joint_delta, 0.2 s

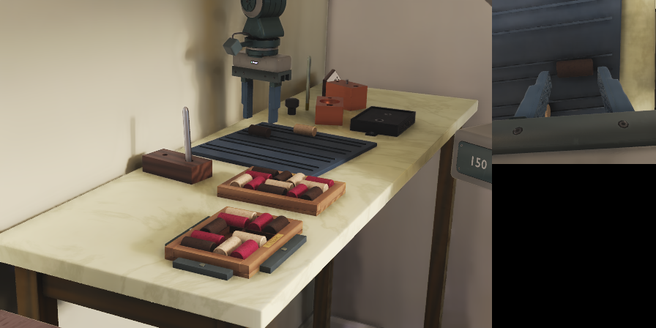R joints 39 46 -33 95 31 49 -103, 325 -482 874, 0 0 -100, 31 -95 0, 51. Torso joints 512. Base. Camera 1238 738 1248, -56 -77 -30, -81 58 2

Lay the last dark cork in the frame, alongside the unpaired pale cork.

R506512508500506488496500 B500500500
